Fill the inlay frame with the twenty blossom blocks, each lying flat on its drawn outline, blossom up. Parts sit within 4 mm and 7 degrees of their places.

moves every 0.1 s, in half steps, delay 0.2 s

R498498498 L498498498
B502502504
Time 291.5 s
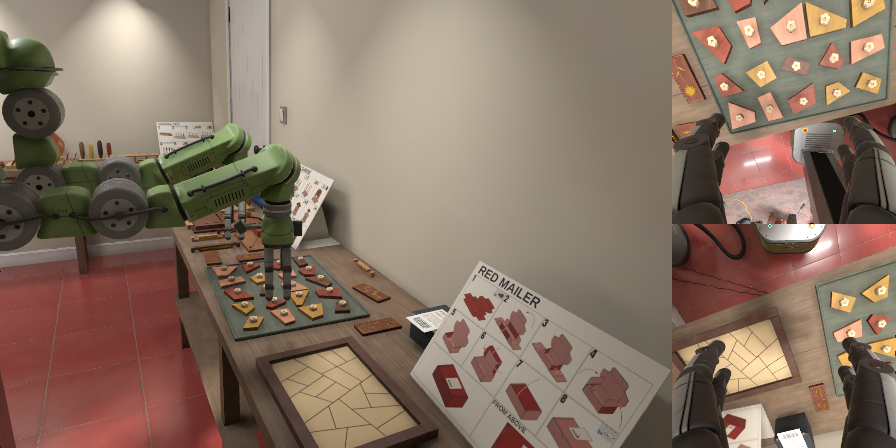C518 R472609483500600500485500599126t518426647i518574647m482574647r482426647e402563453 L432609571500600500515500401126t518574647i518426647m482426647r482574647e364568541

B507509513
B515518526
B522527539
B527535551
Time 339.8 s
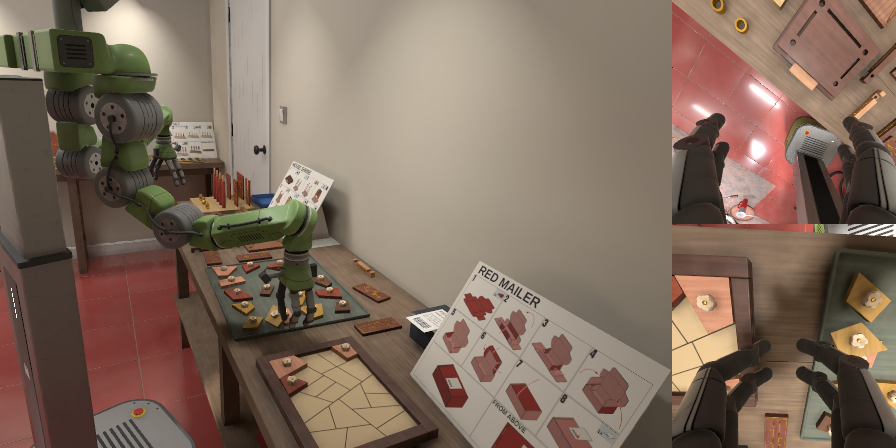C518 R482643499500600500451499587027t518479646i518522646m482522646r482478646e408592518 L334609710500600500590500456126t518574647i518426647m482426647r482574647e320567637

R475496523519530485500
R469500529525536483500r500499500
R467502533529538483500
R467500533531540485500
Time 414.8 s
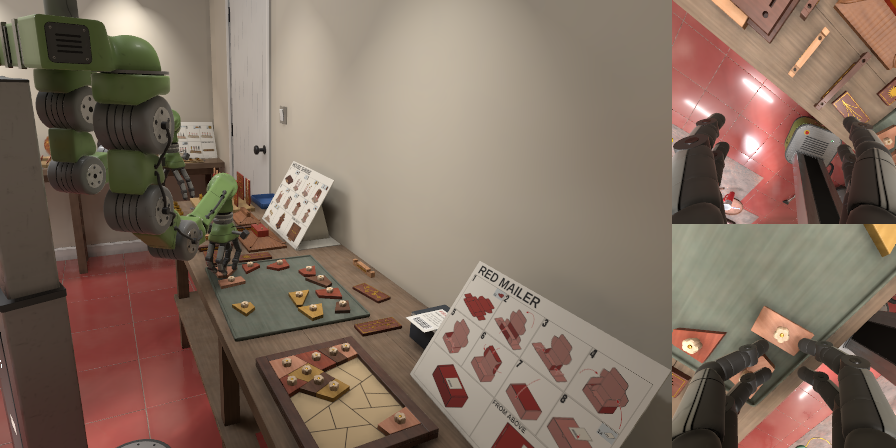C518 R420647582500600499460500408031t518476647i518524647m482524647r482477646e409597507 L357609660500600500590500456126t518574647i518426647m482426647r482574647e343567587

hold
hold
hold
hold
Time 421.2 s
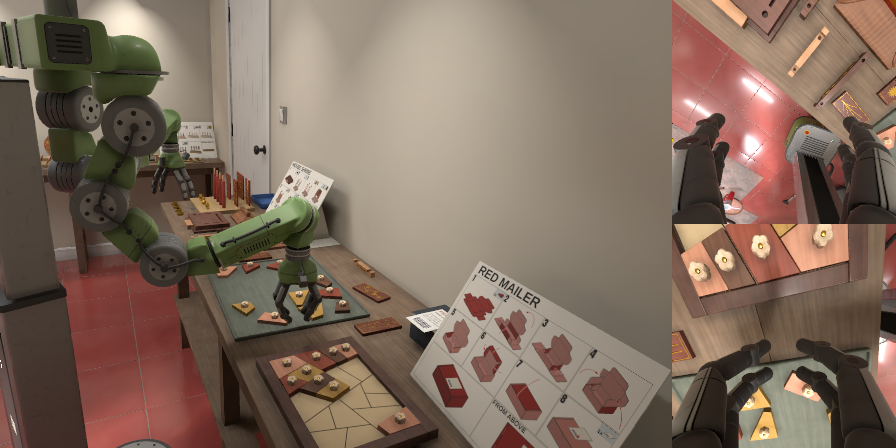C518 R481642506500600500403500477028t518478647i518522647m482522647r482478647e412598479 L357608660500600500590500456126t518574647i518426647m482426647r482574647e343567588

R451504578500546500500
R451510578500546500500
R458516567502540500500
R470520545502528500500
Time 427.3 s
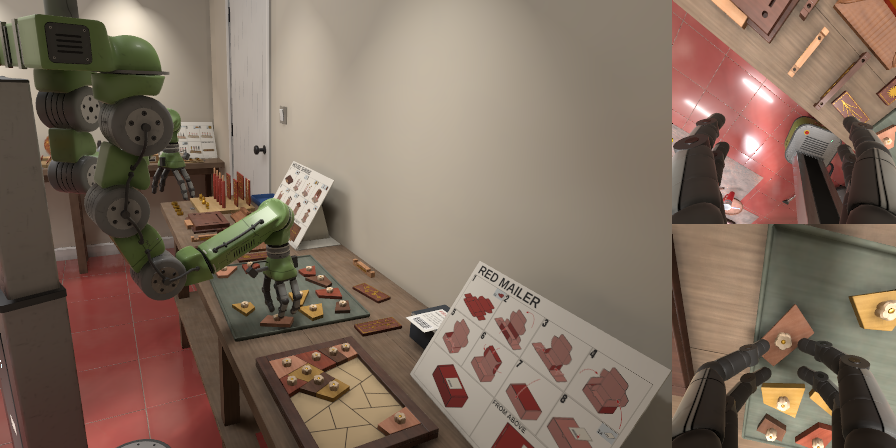C518 R471650523508600497440507579030t518477647i518523647m482524647r482476647e408607479 L357609660500600500590500456126t518574647i518426647m482426647r482574647e343567588

R500502498
R500500498
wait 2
R500500498
R500502496
R500504496
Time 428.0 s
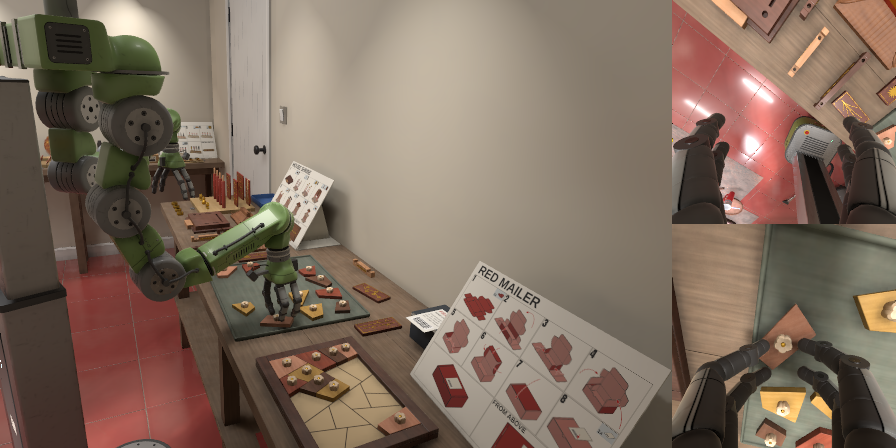C518 R472651523508600497440507579030t518477647i518523647m482524647r482476647e408607479 L357609660500600500590500456126t518574647i518426647m482426647r482574647e343567588

hold
R500502498
R500502498
R500502498
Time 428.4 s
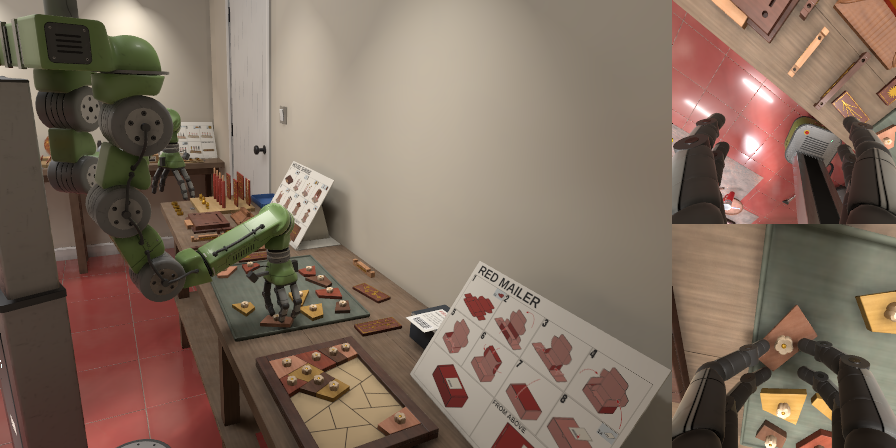C518 R472652523508600497440507579030t518477647i518523647m482524647r482476647e408607479 L357609660500600500590500456126t518574647i518426647m482426647r482574647e343567588

R500504498
hold
R500500498
Ri500501500
hold
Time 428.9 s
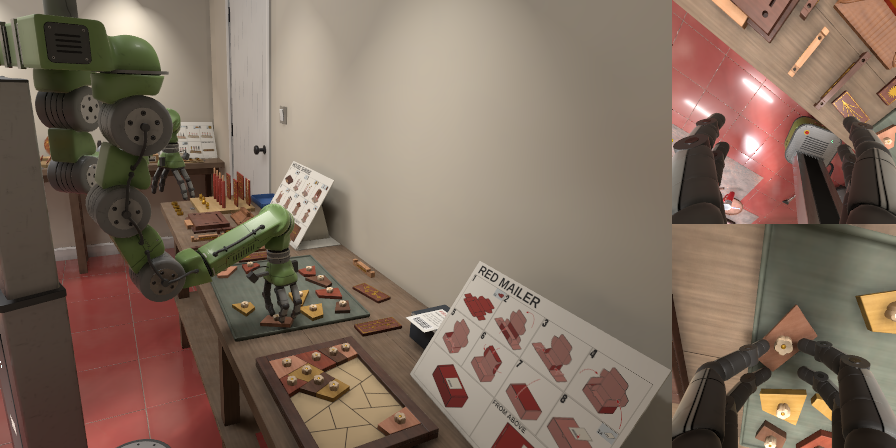C518 R472652523508600497440507579030t518477647i518523646m482524647r482476647e408607479 L357609660500600500590500456126t518574647i518426647m482426647r482574647e343567588

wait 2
Rt500499500
Rt500503500i500498501m500496500r500504500
R498498498t500509500i500492500m500494500r500509500
Rt500510500i500490500r500505500
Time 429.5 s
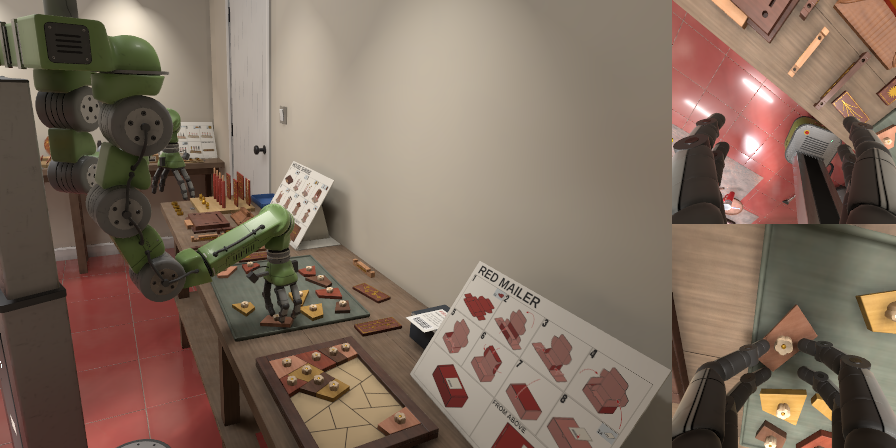C518 R472652523508600497440507579030t518477647i518523646m482523647r482477647e408607479 L357609660500600500590500456126t518574647i518426647m482426647r482574647e343567588

Rt500505500i500494500m500494500r500506500
Rt501500500i500499500m500494500r500505500
Rt500503498i500495498m500496498r500505498
Rt500506498i500492497m500494497r500507497
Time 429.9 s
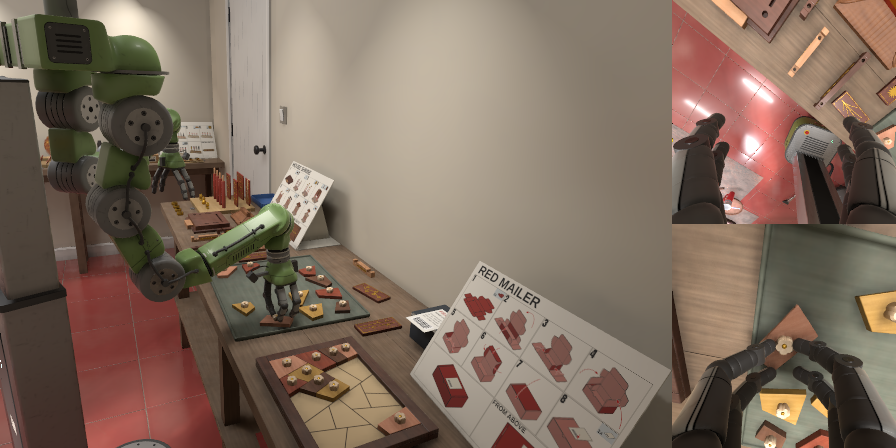C518 R472652523508600497440507579018t518484647i518518647m482516647r482484647e408607479 L357609660500600500590500456126t518574647i518426647m482426647r482574647e343567588

hold
hold
R500476498i500492498
R502454494500502500500t500506498
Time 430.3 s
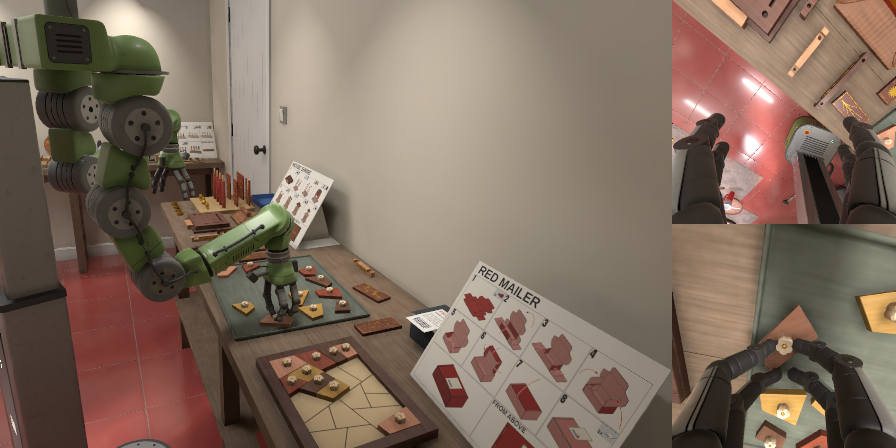C518 R471652523508600497440507579016t518485647i518517647m482511644r482491644e408607479 L357609660500600500590500456126t518574647i518426647m482426647r482574647e343567588

R515454477500506502500
R532464455502512504500
R551480428504518506500
R567494406504522508500
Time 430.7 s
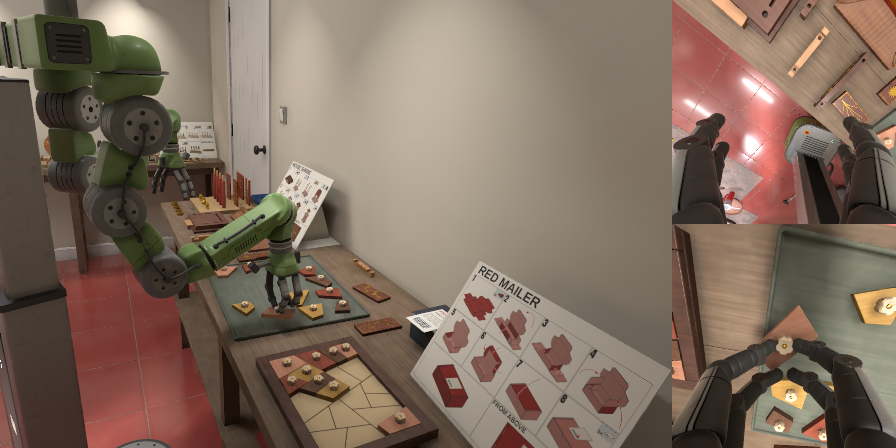C518 R475643519506600498443506582016t518485647i518517647m482510644r482491644e410605480 L357609660500600500590500456126t518574647i518426647m482426647r482574647e343567588

R574498399504524508500
R574498397502526506500
R572498395500526502500
R572500397498524500500
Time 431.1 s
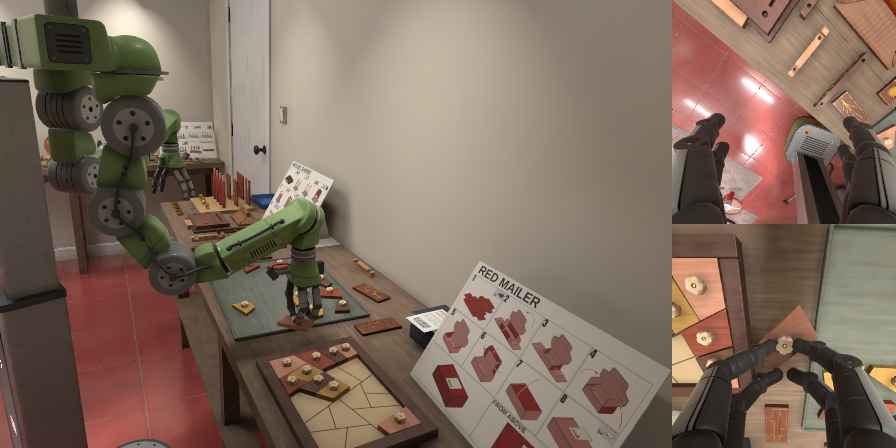C518 R492642495500600501461499592016t518485647i518517647m482510644r482491644e419603480 L357609660500600500590500456126t518574647i518426647m482426647r482574647e343567588

R572500399498524500500
R570500400498524498500
R563504408498522498500
R553510424498520498500
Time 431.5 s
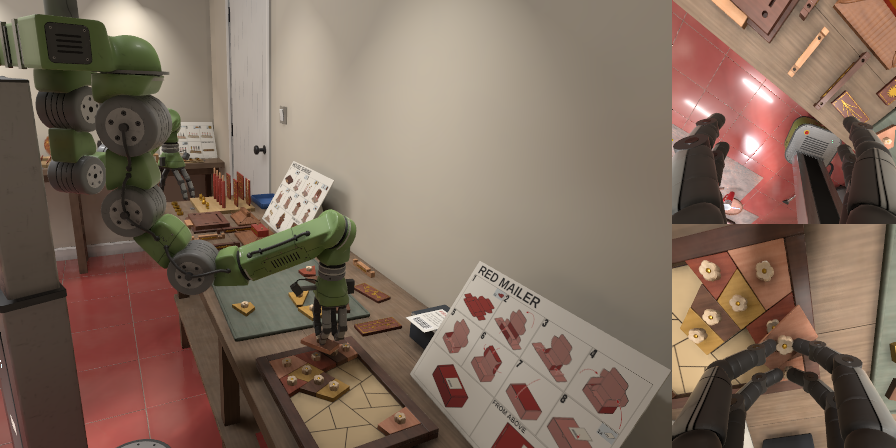C518 R508643474499600501478499598016t518485647i518517647m482510644r482491644e432601476 L357608660500600500590500456126t518574647i518426647m482426647r482574647e343567588

R538510447498514498500
R521508469498508498500
R509504484
hold
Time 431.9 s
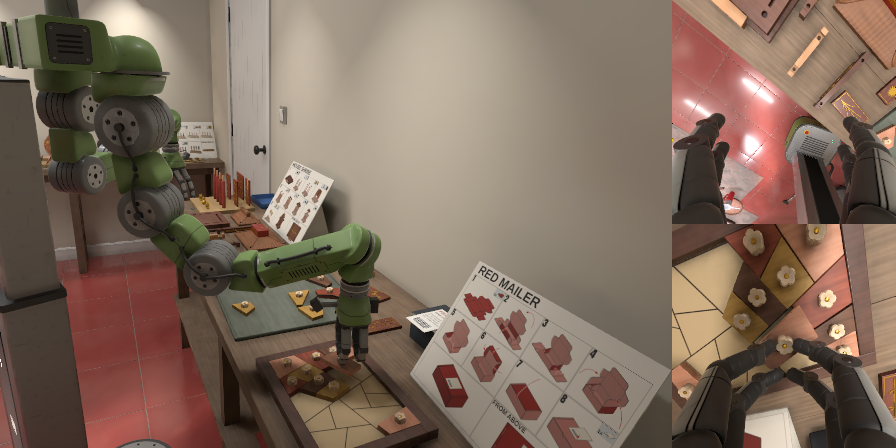C518 R515645463499600500487500599016t518485647i518517647m482510644r482491644e440599472 L358608660500600500590500456126t518574647i518426647m482426647r482574647e343567588

R500498500
hold
hold
hold
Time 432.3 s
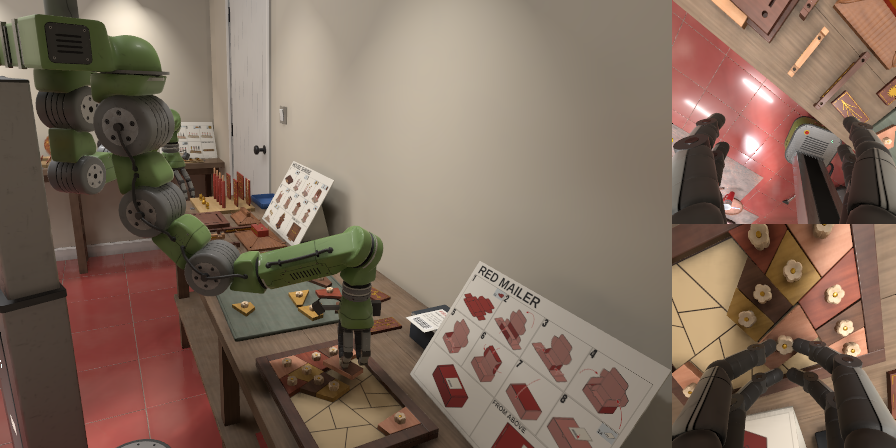C518 R515645463500600500487500599016t518485647i518517647m482510644r482491644e440599472 L357608660500600500590500456126t518574647i518426647m482426647r482574647e343567588

R498498500
R496498502
hold
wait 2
R500508498t500505498
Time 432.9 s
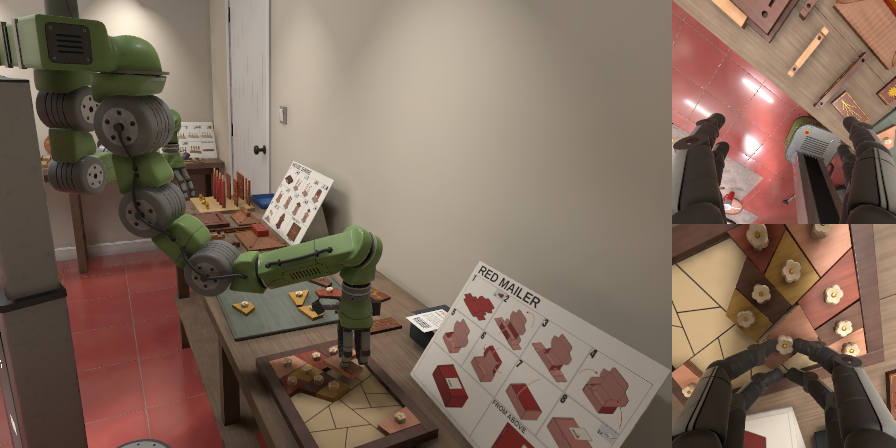C518 R515645464500600500487500599016t518485647i518517647m482510644r482491644e440599472 L357608660500600500590500456126t518574647i518426647m482426647r482574647e343567588

R502516498
R500520500i501491496
R498518500
R496514498
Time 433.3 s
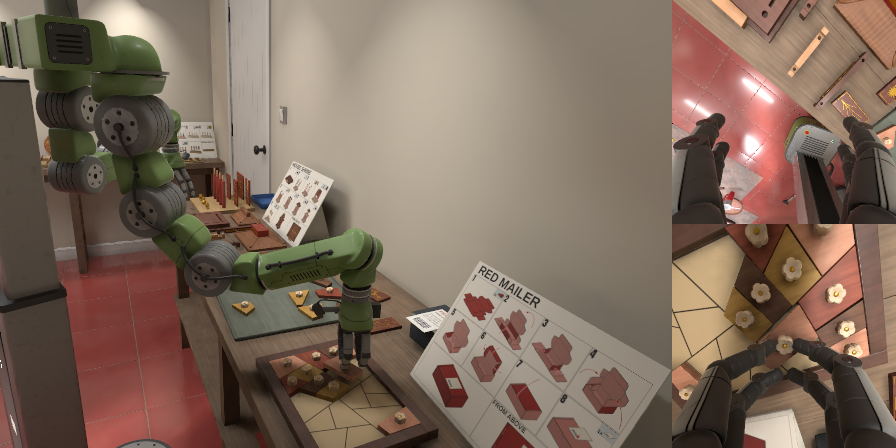C518 R515648464500600500487500599016t518485647i518517647m482510644r482491644e440600472 L357608660500600500590500456126t518574647i518426647m482426647r482574647e343567588

R496510498i501492497
R496508498
R496506500
hold
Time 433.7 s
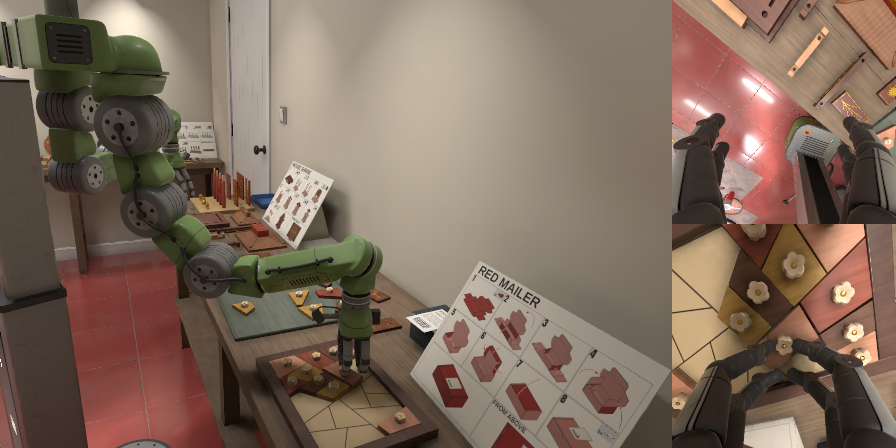C518 R515651464500600500487500599015t518485647i518516646m482510644r482491644e439600472 L357608660500600500590500456126t518574647i518426647m482426647r482574647e343567588

hold
hold
R496500500
Rt500504499i501494498
Rt500501500i500498500
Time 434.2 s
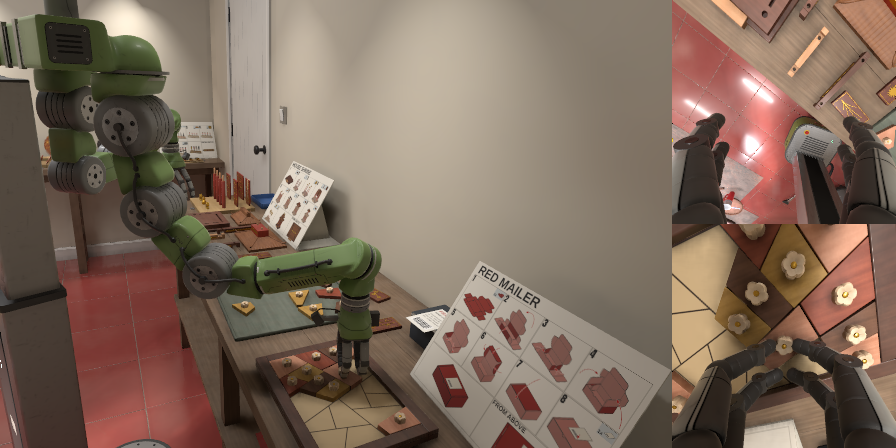C518 R515652464500600500487500599015t518485647i518516646m482510644r482491644e439601472 L357608660500600500590500456126t518574647i518426647m482426647r482574647e343567588

Rt500499500i500501500m500501500r500499500
Rt500499500i500501500m500502500r500498500
Rt500498500i500502500m500503500r500497500
Rt500497500i500503500m500503500r500497500
Rt500494500i500505500m500505501r500493501
Rt500494500i500506500m500507502r500492502
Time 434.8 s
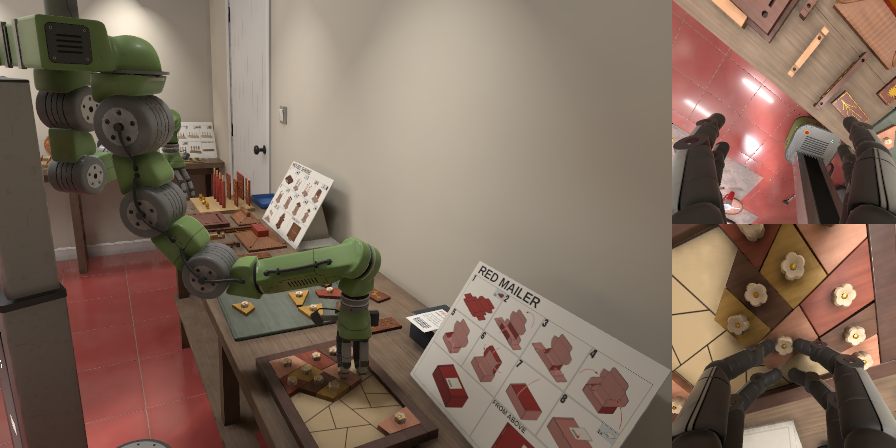C518 R515652464500600500487500599020t518483647i518518646m482513644r482489644e439601472 L357608660500600500590500456126t518574647i518426647m482426647r482574647e343567588

Rt500495500i500506500m500507502r500492502
Rt500497500i500505501
Rm500503501r500497501
Rr500498501
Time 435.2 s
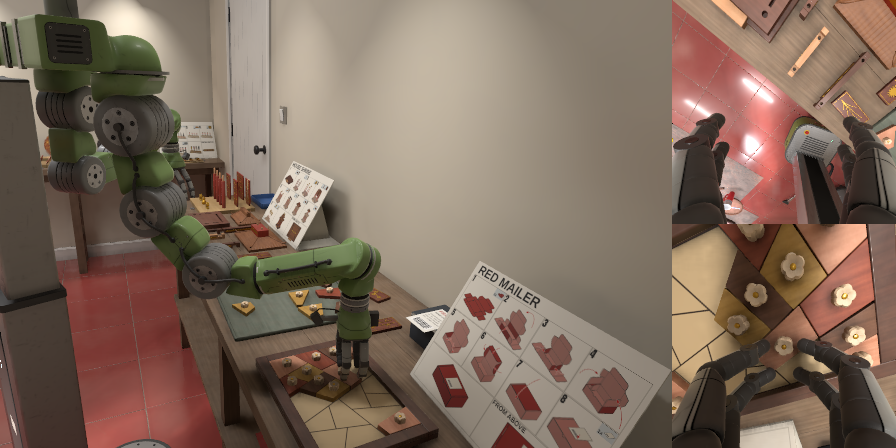C518 R515652464500600500487500599032t518476647i518524646m482520646r482480646e439601472 L357608660500600500590500456126t518574647i518426647m482426647r482574647e343567588

Rt500501500i500503500m500502500
Rt500502500m500501500r500499500
Ri500502500
R498496498i500500501r500499500
R498476498i500499500
R498456504t500499500m500502500r500498500
R497454526500502500500i500498500
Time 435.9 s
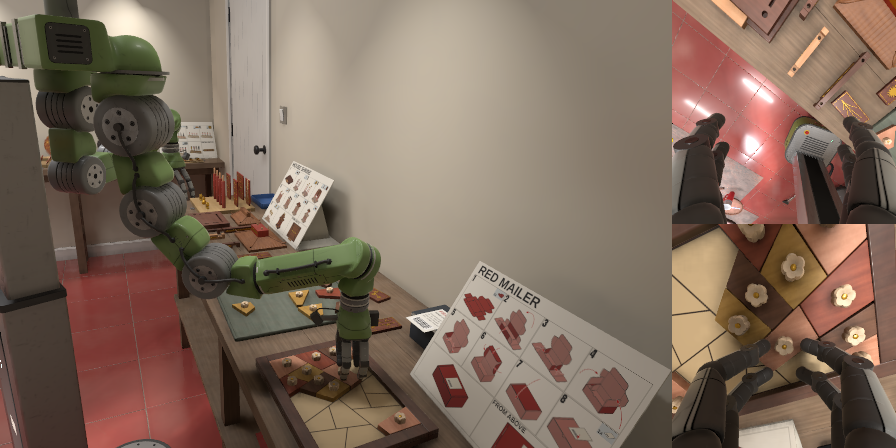C518 R515648464500600500487500599031t518478647i518526647m482522646r482478647e439600472 L358608660500600500590500456126t518574647i518426647m482426647r482574647e343567588

R494466554i500498500
R493482586500504500500t500499500
R492494612500506500500
R492498624502506502500
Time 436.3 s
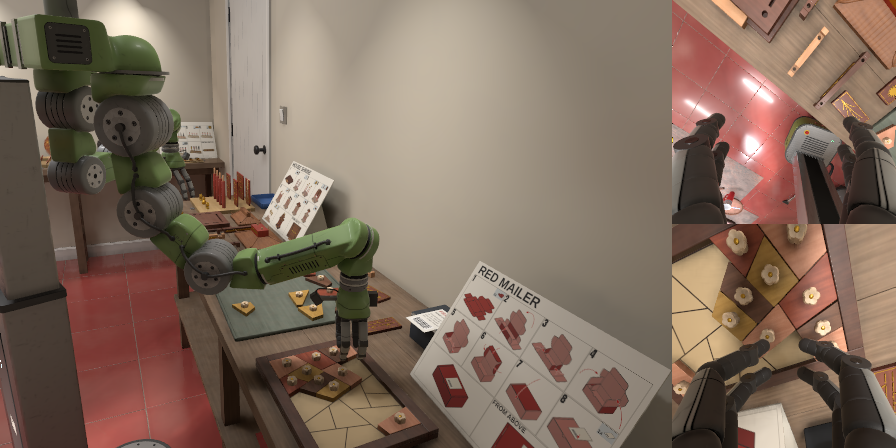C518 R514642475500600500489501599031t518477647i518524647m482523646r482477647e439599476 L357608660500600500590500456126t518574647i518426647m482426647r482574647e343567588

R491498626502506500500
R492500624502506500500
R490498624502506500500
R490498624502508500500
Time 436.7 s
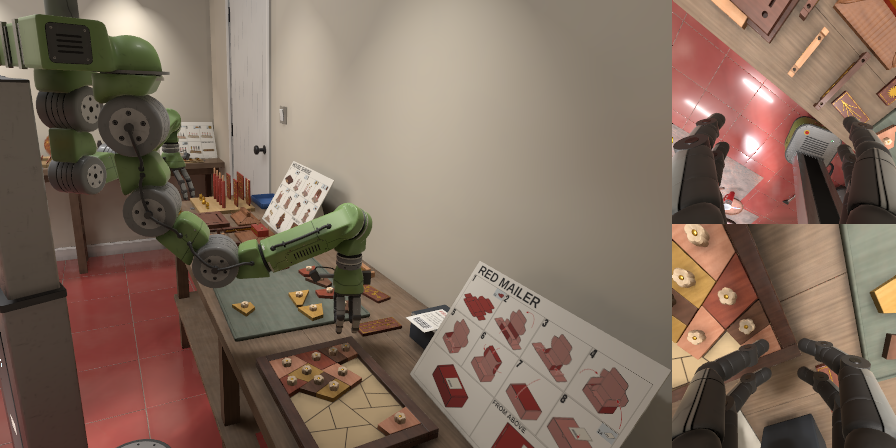C518 R512642502500600499494501600031t518476647i518524647m482523646r482477647e439599485 L357609660500600500590500456126t518574647i518426647m482426647r482574647e343567588

R492498624502508500500
R492498624502506500500
R492500624502506500500
R492500624502506498500
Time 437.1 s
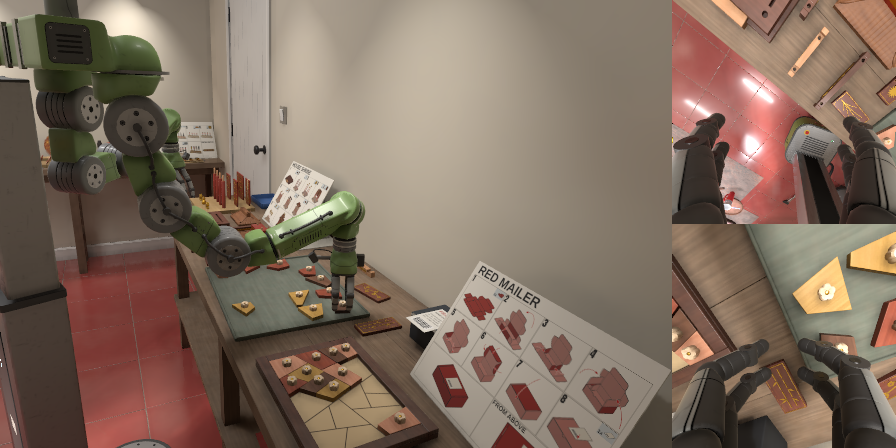C518 R509642533500600499500501600031t518476647i518524647m482523646r482477647e443597496 L357608660500600500590500456126t518574647i518426647m482426647r482574647e343567588

R492502620502506498500
R492508608504506500500
R493516592504504500500
R496520562
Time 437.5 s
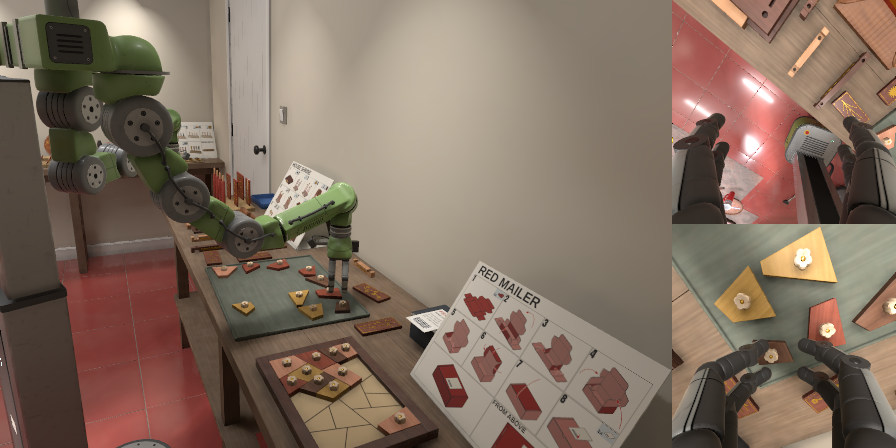C518 R508644556499600499504501600031t518476647i518524647m482523646r482477647e447590509 L357609660500600500590500456126t518574647i518426647m482426647r482574647e343567587

R499518536502502498500
R499510516
hold
R500498496
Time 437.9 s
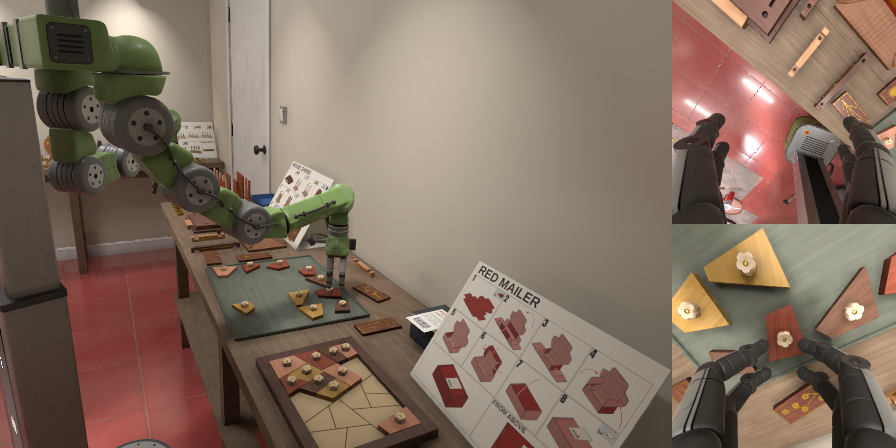C518 R507648566500600499505501600031t518476647i518524647m482523646r482477647e449587515 L357609660500600500590500456126t518574647i518426647m482426647r482574647e343567587

hold
hold
hold
R500498496
hold
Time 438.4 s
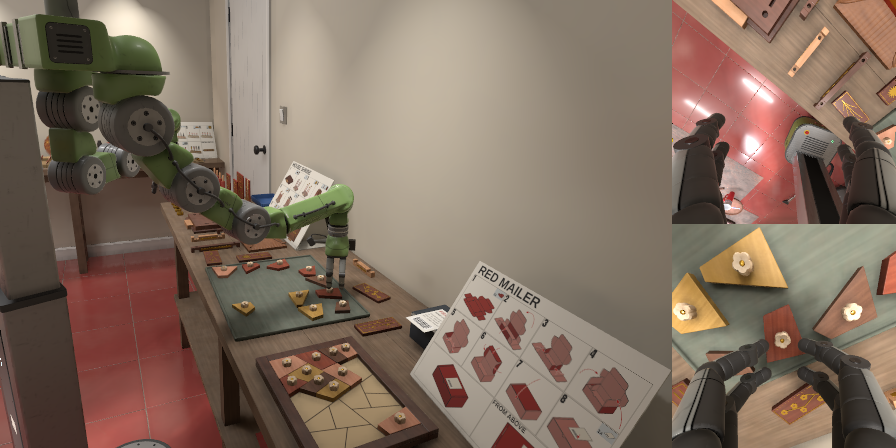C518 R507648566500600500505500600031t518476647i518524647m482523646r482477647e449587515 L357609660500600500590500456126t518574647i518426647m482426647r482574647e343567587

R500498496
hold
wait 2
R500508496
R500518496
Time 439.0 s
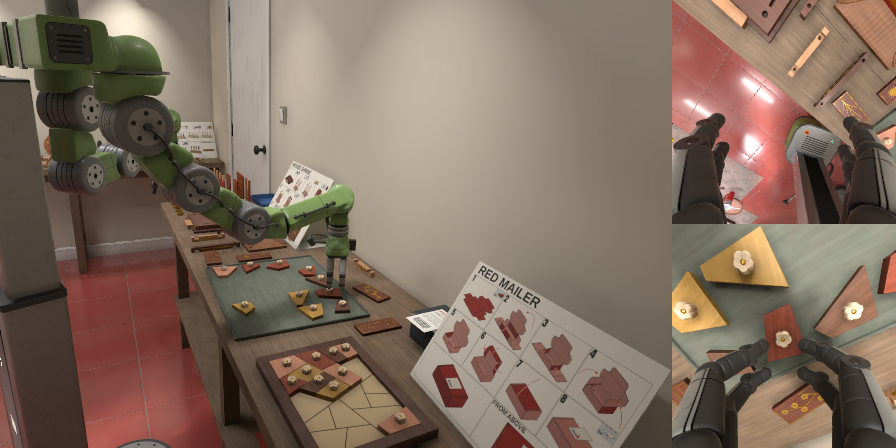C518 R507648566500600500505500600031t518476647i518524647m482523646r482477647e449587515 L357609660500600500590500456126t518574647i518426647m482426647r482574647e343567587

R500520496
R498518496t500503500i500497500m500498500r500503500
R498512496t500508500i500492500m500492500r500508500
R498506498t500501500i500498500m500498500r500502500
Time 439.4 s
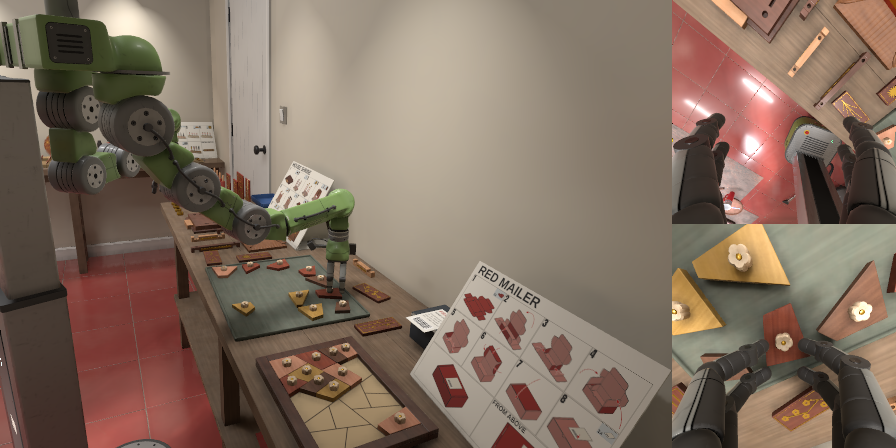C518 R507652565500600499505501600028t518478647i518522647m482523646r482478647e449587515 L357609660500600500590500456126t518574647i518426647m482426647r482574647e343567587

R498502498t500505499i500492498m500492498r500507498
R498500498t500504500i500496500m500497500r500503500
Rm500496500r500504500
Rt500499500i500502501m500498501r500503501
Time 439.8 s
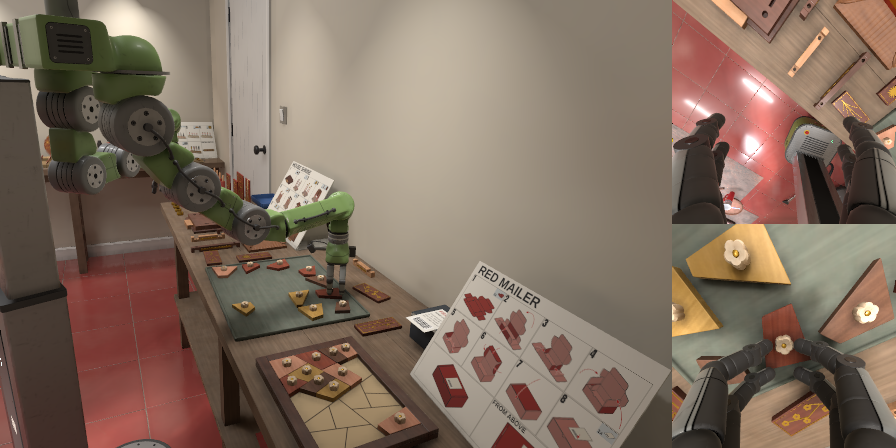C518 R507653565500600500505500600018t518482646i518517646m482516645r482484646e449587515 L357609660500600500590500456126t518574647i518426647m482426647r482574647e343567587

Rt500501499i500498499m500499500r500501500
Rt500505498i500492497m500495498r500505498
Rt500507498m500495498r500505498
hold
R500494498
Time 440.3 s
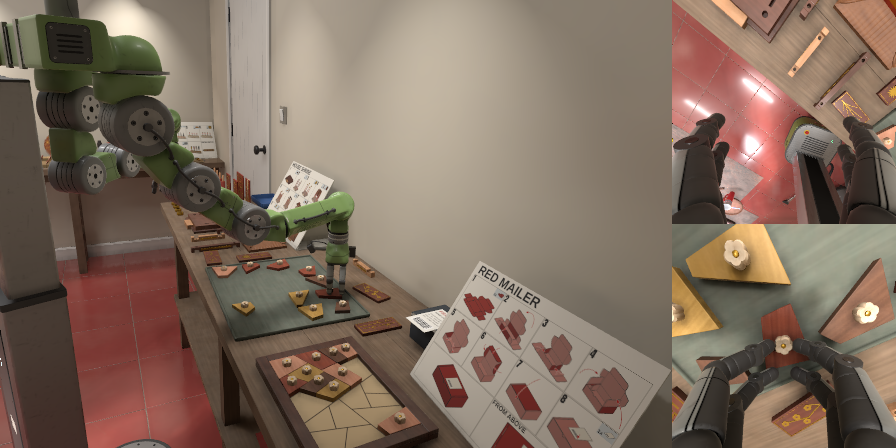C518 R507653565500600500505500600016t518484646i518516646m482512645r482488645e449587515 L357609660500600500590500456126t518574647i518426647m482426647r482574647e343567587

R500476498
R500454494502498500500
R501450470500482500500
R504458442500464500500
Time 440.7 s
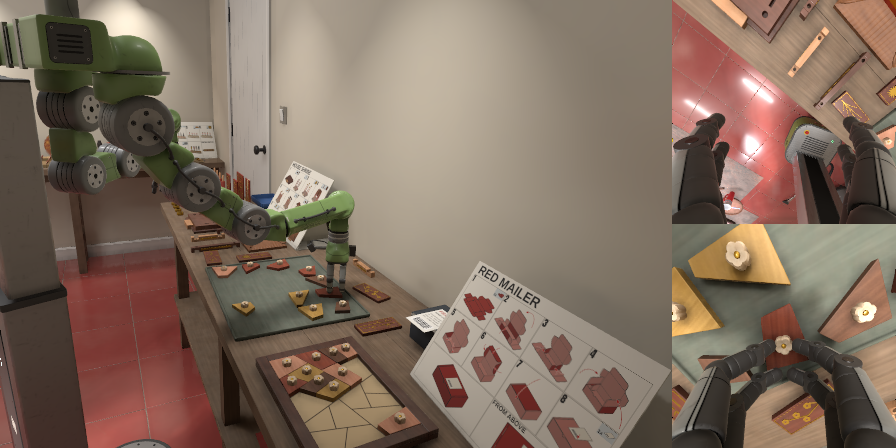C518 R507650565500600500505500600016t518484646i518516646m482510644r482490645e449587514 L357609660500600500590500456126t518574647i518426647m482426647r482574647e343567587

R507476408500442500500
R510490380498424500500
R513498368498416502500
R513500368498414502500
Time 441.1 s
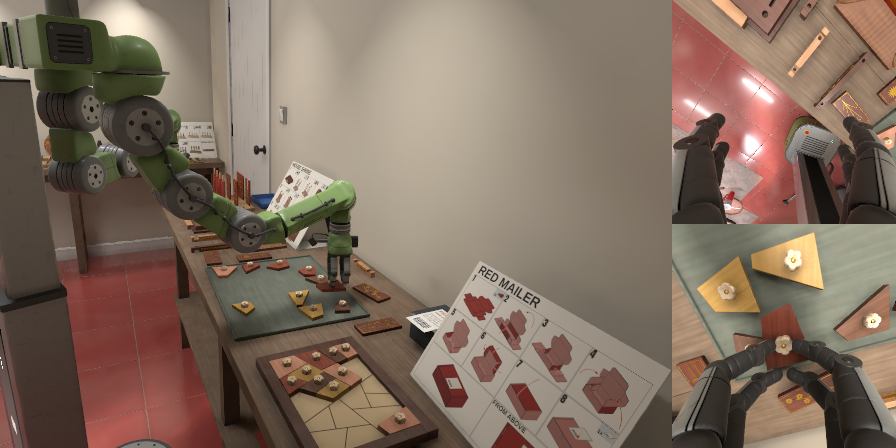C518 R509642551501600501472499596016t518484646i518516646m482510644r482490645e446593504 L357609660500600499590500456126t518574647i518426647m482426647r482574647e343567587

R513500368498414500500
R511500370498416500500
R511500370498416500500
R511500368498414500500
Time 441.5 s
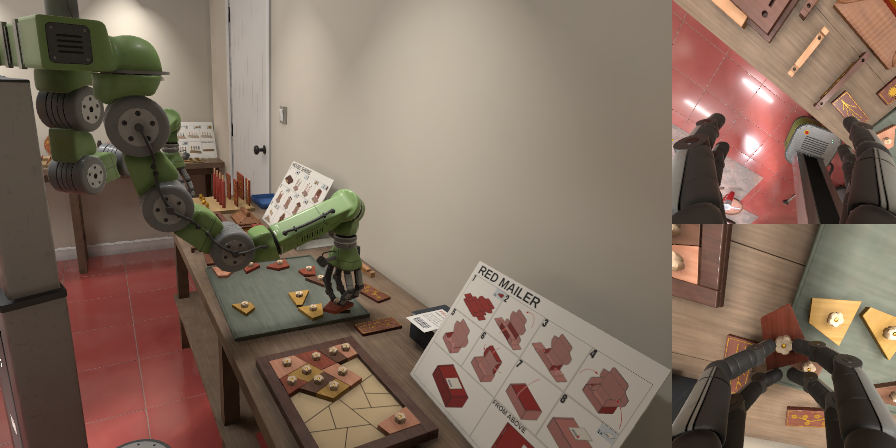C518 R512642519500600501416500555016t518484646i518516646m482510644r482490645e442597491 L357608660500600500590500456126t518574647i518426647m482426647r482574647e343567588

R513502368498414500500
R513504372498416500500
R510506384498426500500
R507508404498438500500
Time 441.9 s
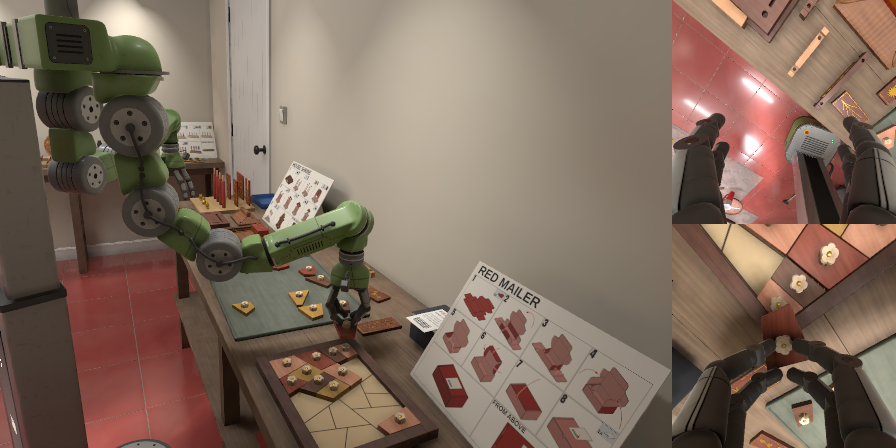C518 R515643492500600501400500494016t518484646i518516646m482510644r482490645e440596481 L357608660500600500590500456126t518574647i518426647m482426647r482574647e343567588

R504512432498456500500
R502510458498472500500
R499506480
R498502494498496498500
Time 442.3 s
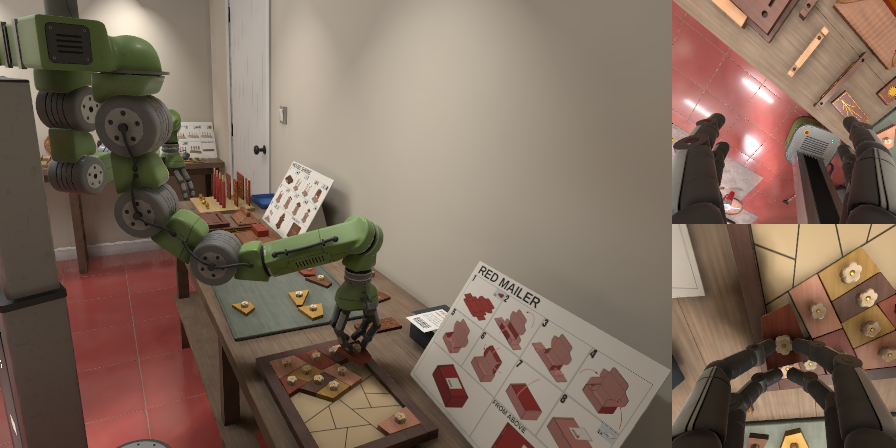C518 R517645477499600501408500462016t518484646i518516646m482510644r482490645e441595476 L357608660500600500590500456126t518574647i518426647m482426647r482574647e343567588

hold
hold
hold
hold
